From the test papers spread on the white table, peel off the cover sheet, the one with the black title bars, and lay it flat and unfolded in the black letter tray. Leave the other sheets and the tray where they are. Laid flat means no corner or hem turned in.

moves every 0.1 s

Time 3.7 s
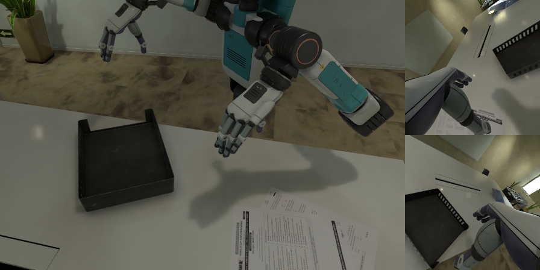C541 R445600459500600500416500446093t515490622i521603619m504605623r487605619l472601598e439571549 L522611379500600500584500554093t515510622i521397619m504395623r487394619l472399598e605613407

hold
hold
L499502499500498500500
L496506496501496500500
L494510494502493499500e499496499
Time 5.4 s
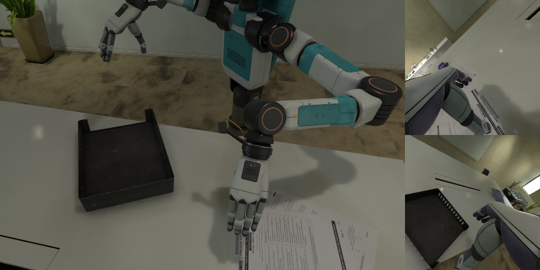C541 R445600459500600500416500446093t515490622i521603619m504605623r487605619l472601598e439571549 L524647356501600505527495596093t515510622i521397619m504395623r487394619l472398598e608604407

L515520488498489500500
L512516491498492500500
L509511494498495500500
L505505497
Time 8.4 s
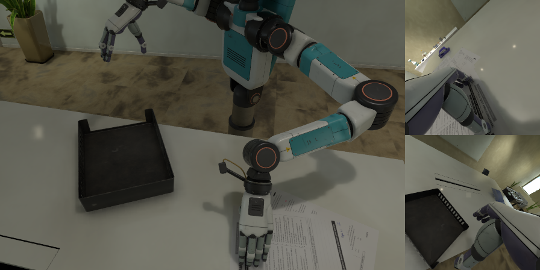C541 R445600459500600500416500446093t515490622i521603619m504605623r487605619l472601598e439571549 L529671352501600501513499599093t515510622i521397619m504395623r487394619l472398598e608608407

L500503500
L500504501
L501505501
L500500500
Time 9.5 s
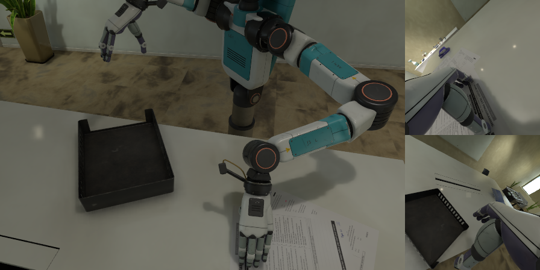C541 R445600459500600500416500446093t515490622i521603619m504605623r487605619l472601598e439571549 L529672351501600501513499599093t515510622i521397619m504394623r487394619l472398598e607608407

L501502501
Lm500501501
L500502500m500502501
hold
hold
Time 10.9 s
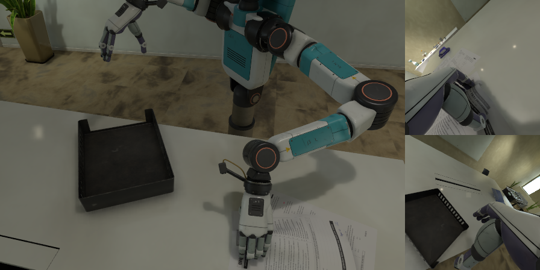C541 R445600459500600500416500446093t515490622i521603619m504605623r487605619l472601598e439571549 L529671352501600501513499599065t515493622i521413623m504413622r488414620l473413605e607608407

Lt500499500i500504500m500504500r500503500
Lt501500500i500502500l500503501
Lt500499500
Lt500497500
Lt500498500i500504500m500501500r500502500l500502501
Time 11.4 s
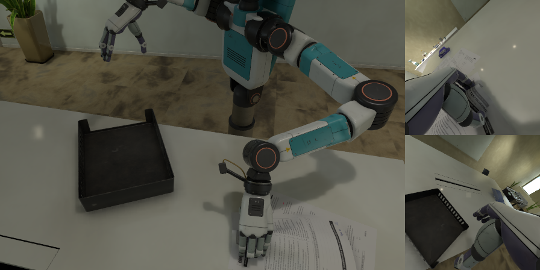C541 R445600459500600500416500446093t515490622i521603619m504605623r487605619l472601598e439571549 L529671352501600501513499599058t515489622i521417623m504416622r488417620l472415606e607608407

Lt501484498i500512499m500505500r500506500l500505501
Lt502472494i499519498m500509499r500507500l500506501
Lt502475495m500509500r500506500l500506501
Lt501491498i500506499r500505500l500505501
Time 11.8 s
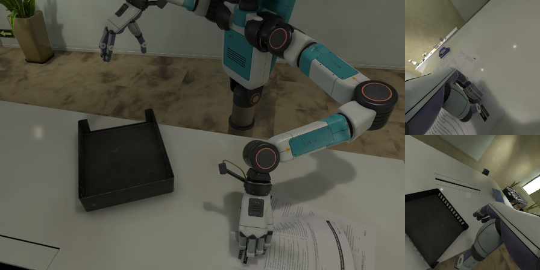C541 R445600459500600500416500446093t515490622i521603619m504605623r487605619l472601598e439571549 L529672351501600501513499599023t516466618i520434621m505423621r488423620l472422607e607608407

Lt500506503i500499501r500505500l500505501
Lt499507503i500500501m500504501r500506500l500506501
Lt499507503i500500501r500508500l500507500
Lr500507500l500506500
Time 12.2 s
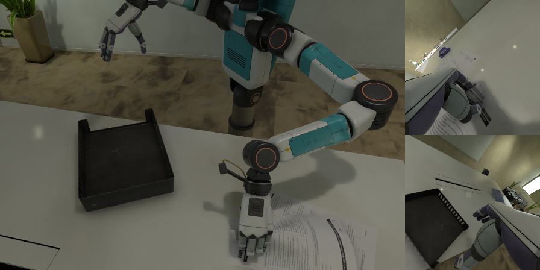C541 R445600459500600500416500446093t515490622i521603619m504605623r487605619l472601598e439571549 L529672351501600500513500599026t516472621i520435622m505428622r488431620l472430608e607608407

Lm500502501r500506500l500505500
Lt500504501i500503500r500501500l500501500
Lt501495501i500507499m499507501r500503500l500503500
L501503501t501491501i500506499m498507501
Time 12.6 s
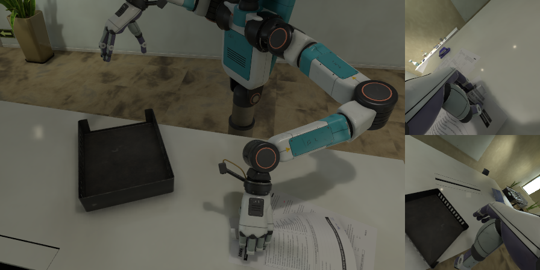C541 R445600459500600500416500446093t515490622i521603619m504605623r487605619l472601598e439571549 L529671351501600500513499599021t516472622i520439622m504433623r488435620l472434608e607608407

Lt501491501i500502500m498507501
Lm500507500
Lm501506500
Li501498501m502504500
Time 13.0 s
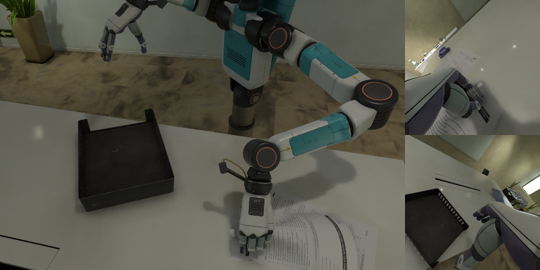C541 R445600459500600500416500446093t515490622i521603619m504605623r487605619l472601598e439571549 L529671352501600501513499599011t516466623i520439622m503440623r488437620l472435608e608608407

Lm501499500
Lm500497500
hold
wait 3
L500500500
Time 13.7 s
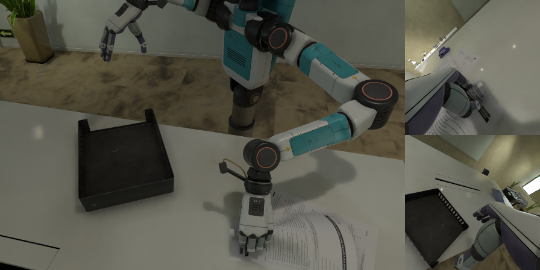C541 R445600459500600500416500446093t515490622i521603619m504605623r487605619l472601598e439571549 L529671352501600501513499599013t516466623i521438623m504438623r488437620l472435608e608608407

hold
L500498499
L500494500
L500490500
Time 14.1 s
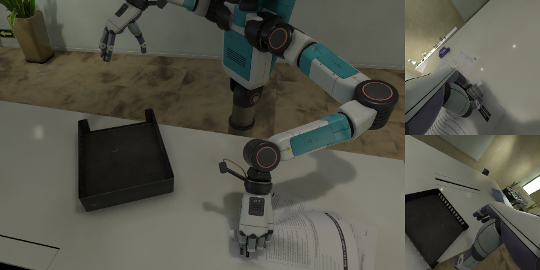C541 R445600459500600500416500446093t515490622i521603619m504605623r487605619l472601598e439571549 L529670352501600501513499599012t516465622i521438623m504438623r488437620l472435608e608607407

L500488500
L500486500
L500483501
L500482501
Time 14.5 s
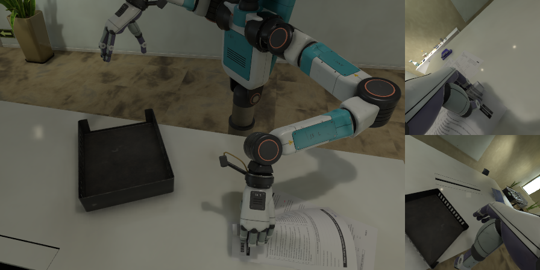C541 R445600459500600500416500446093t515490622i521603619m504605623r487605619l472601598e439571549 L529664352501600501513499599012t516464622i521438623m504438623r488437620l472435608e608605407

L500483500
L500490500
hold
hold
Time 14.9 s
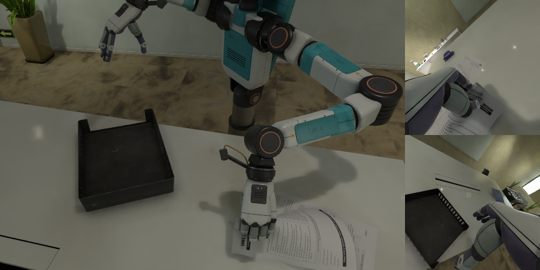C541 R445600459500600500416500446093t515490622i521603619m504605623r487605619l472601598e439571549 L529660352501600501513499599012t516464622i521438623m504438623r488437620l472435608e609604407

hold
L500499500
hold
R499500505 L498497501
R496500514 L492492502
R493499524 L486486504
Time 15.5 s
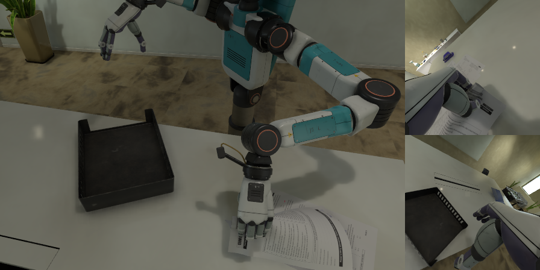C541 R444600463500600500416500446093t515490622i521603619m504605623r487605619l472601598e438571552 L526658352501600501513499599012t516464622i521438623m504438623r488437620l472435608e607606407

R490499533 L482482506
R489499537 L478478506500501500500
R488500539 L474475506
R487500541 L469475507500501500500
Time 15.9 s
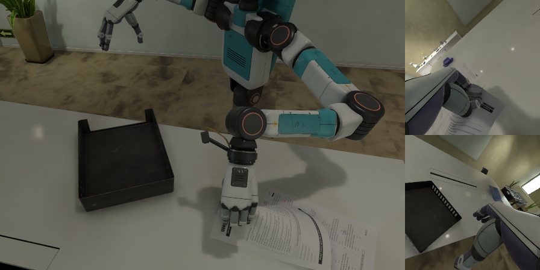C541 R439600479500600500416500446093t515490622i521603619m504605623r487605619l472601598e436574567 L516648355501600501514499599012t516464622i521438623m504438623r488437620l472435608e599614404

R487500542 L463477509500502500500
R487499542 L458481511500502500500
R486499542 L454486511500502500500
R486500542 L453491511
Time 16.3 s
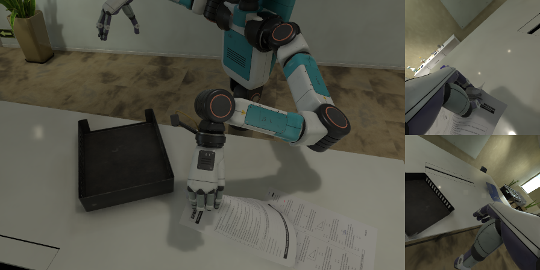C541 R433600498500600500416500446093t515490622i521603619m504605623r487605619l472601598e436578586 L497640359501600502517498599012t516464622i521438623m504438623r488437620l472435608e579622401

R487500542 L454494511499501500500
R487499542 L455496511499501500500
R487499541 L455498511500501500500
R488499539 L454500511500501500500e458498505
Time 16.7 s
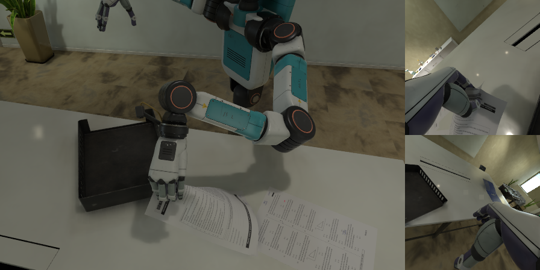C541 R428600516500600500416500446093t515490622i521603619m504605623r487605619l472601598e441584604 L477639364501600502518498598012t516464622i521438623m504438623r488437620l472435608e558624402

R489500536 L454500511
R491500530 L454499511499501501500
R493500523 L454500512
R496499515 L454500511500501501500
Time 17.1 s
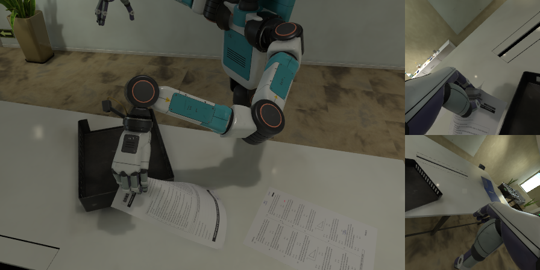C541 R424600528500600500416500446093t515490622i521603619m504605623r487605619l472601598e447588615 L456639370501600502519498598012t516464622i521438623m504438623r488437620l472435608e539622406

R498499507 L454500511
R501499502 L455500511
L456499512
L454499511499501500500
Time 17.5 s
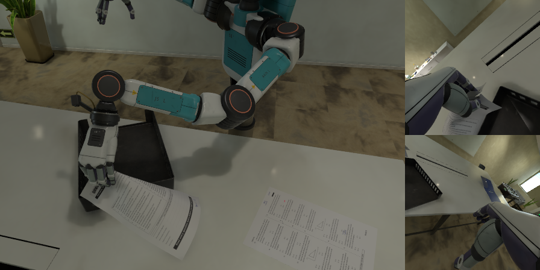C541 R425600529500600500416500446093t515490622i521603619m504605623r487605619l472601598e448588617 L440639374501600502519498598012t516464622i521438623m504438623r488437620l472435608e521617416

L452500511
L454500512499502501500
R501500501 L460499515500504501500
L466499519500507501500
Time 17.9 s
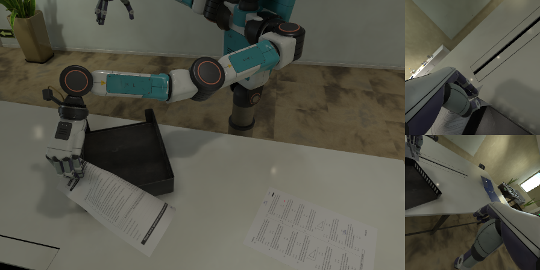C541 R424600529500600500416500446093t515490622i521603619m504605623r487605619l472601598e448588617 L418639381501600502524497597012t516464622i521438623m504438623r488437620l472435608e502605432

L471500528499512501500
L477502535499516501500
L488502538500517501500
L498501540500516501500e516528481
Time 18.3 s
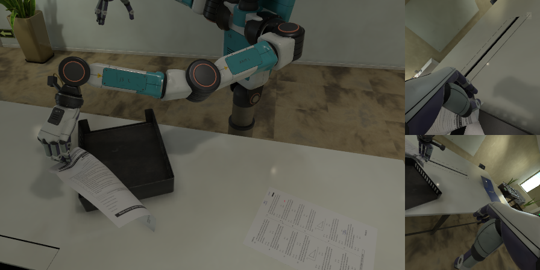C541 R424600529500600500416500446093t515490622i521603619m504605623r487605619l472601598e448588617 L410640397501600501546499589012t516464622i521438623m504438623r488437620l472435608e500609435

L506502543500517500500e520527480
L510502539501516500500
L507501522501509500500
hold
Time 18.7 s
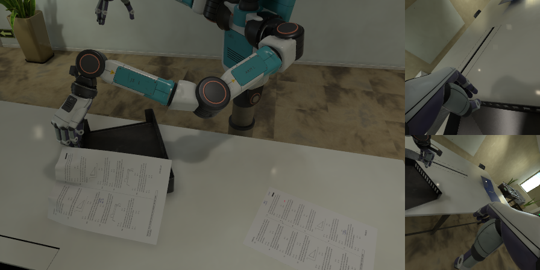C541 R424600529500600500416500446093t515490622i521603619m504605623r487605619l472601598e448588617 L413641410501600500561499579012t516464622i521438623m504438623r488437620l472435608e507618428

hold
L500499501500500500500
hold
hold
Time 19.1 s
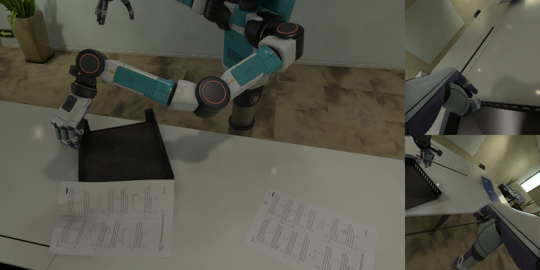C541 R424600529500600500416500446093t515490622i521603619m504605623r487605619l472601598e448588617 L413641410501600500561499579012t516464622i521438623m504438623r488437620l472435608e506618429

hold
hold
hold
hold
